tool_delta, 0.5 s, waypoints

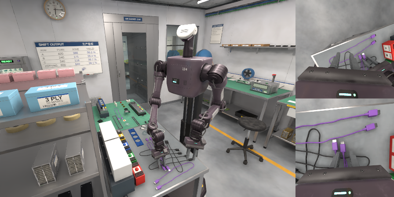R 80 772 726, 11 97 -22, -89 0 -45, 29. L 249 656 673, -19 96 -21, -98 -20 0, 30. Base. Camera 790, -1 36 93, 100 2 0

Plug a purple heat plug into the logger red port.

R499498500500500500501 L500500500 B500500500
